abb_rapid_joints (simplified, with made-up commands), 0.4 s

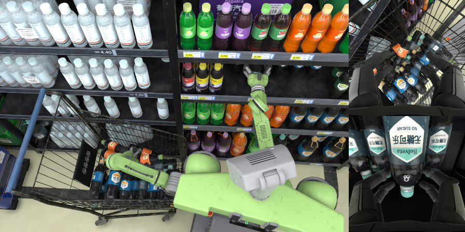R joints -29 5 62 58 -20 -46 -53, 726 69 1228, 99 17 1, -17 99 0, 64, tips 19 -40 146, 18 40 146, -18 37 146, -18 -37 147. L joints 87 -15 64 59 92 -151 34, 212 568 872, 43 -16 -89, -64 -75 -17, 75, tips 19 49 147, 18 -42 147, -18 -42 146, -18 42 147. Torso joints 694. Base. Camera -257 151 2432, 44 17 -88, 27 -96 -5
T_ROB_R: MoveAbsJ [-29.2,5.3,61.8,58.2,-19.7,-45.5,-52.7], v10, fine, tool0;
T_ROB_R: g_MoveTo 63.6;
T_ROB_R: Set_thumb [18.8,-40.0,146.0];
T_ROB_R: Set_index [18.4,39.6,146.5];
T_ROB_R: Set_middle [-18.4,36.9,146.5];
T_ROB_R: Set_ring [-18.4,-37.4,146.7];
T_ROB_L: MoveAbsJ [86.9,-14.6,64.1,58.6,91.5,-151.1,33.8], v10, fine, tool0;
T_ROB_L: g_MoveTo 75.0;
T_ROB_L: Set_thumb [18.6,48.7,147.1];
T_ROB_L: Set_index [18.4,-42.4,146.6];
T_ROB_L: Set_middle [-18.4,-42.3,146.5];
T_ROB_L: Set_ring [-18.4,42.2,146.7];
Set_torso [694.3];
Set_base [0.0,0.0,0.0];

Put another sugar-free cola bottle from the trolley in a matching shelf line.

T_ROB_R: MoveAbsJ [-34.2,-15.6,71.1,76.4,-19.7,-55.7,-49.8], v300, fine, tool0;
T_ROB_R: g_MoveTo 59.5;
T_ROB_R: Set_thumb [18.8,-37.8,146.0];
T_ROB_R: Set_index [18.4,37.8,146.5];
T_ROB_R: Set_middle [-18.4,37.4,147.0];
T_ROB_R: Set_ring [-18.4,-37.8,146.7];
T_ROB_L: MoveAbsJ [82.1,-14.3,61.0,55.1,84.1,-151.1,8.5], v150, fine, tool0;
T_ROB_L: g_MoveTo 76.4;
T_ROB_L: Set_thumb [18.6,46.5,147.0];
T_ROB_L: Set_index [18.4,-45.7,147.0];
T_ROB_L: Set_middle [-18.4,-45.7,146.7];
T_ROB_L: Set_ring [-18.4,45.9,146.9];
Set_torso [696.5];
Set_base [-0.1,0.0,0.0];
